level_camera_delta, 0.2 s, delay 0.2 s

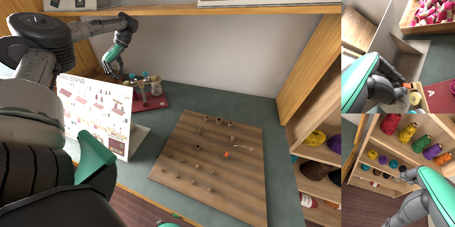R 483 74 -64, 0 100 0, 61 0 79, 96, tips 15 -12 123, 21 106 124, 4 106 125, -13 107 122, -28 104 102. L -266 285 586, 4 100 -6, 90 -1 43, 5, tips 16 -33 125, 21 -53 126, 5 -54 125, -12 -47 122, -28 -49 109. Base. Head 37 38. Camera 509, -4 68 73, 100 6 0

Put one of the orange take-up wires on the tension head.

R500500500t500500500i500500500r500500500 L497502499501493494495t502489497i500506498m500500500r500499500l500499500 B500500500
